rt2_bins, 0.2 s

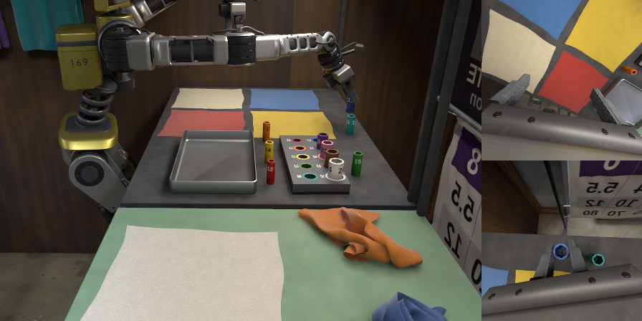R 729 -213 96, 56 -2 -83, -2 -100 1, 25. L 404 7 243, 0 0 -100, 0 -100 0, 110. Base. Camera 15 -1429 507, 25 87 -42, 96 -27 1

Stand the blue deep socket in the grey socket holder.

0 116 118 144 128 128 125 254 128 128 128 128 128 128 0 128 128 128
